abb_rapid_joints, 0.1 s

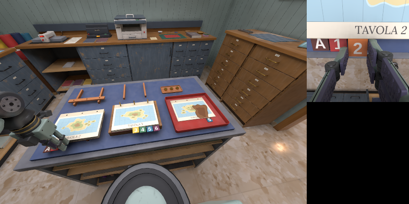R joints -113 100 78 114 76 97 -3, 476 356 914, -1 0 -100, 0 -100 0, 29. Torso joints 619. Base. Camera 237 -13 1351, 70 -11 -71, -16 -99 0
MoveAbsJ [-113.0,100.1,77.7,113.7,75.8,97.3,-2.8], vmax, fine, tool0;
g_MoveTo 29.3;
Set_torso [618.6];
Set_base [0.0,0.0,0.0];

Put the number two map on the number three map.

MoveAbsJ [-112.7,102.7,74.0,112.6,71.9,99.7,-3.3], vmax, fine, tool0;
g_MoveTo 19.8;
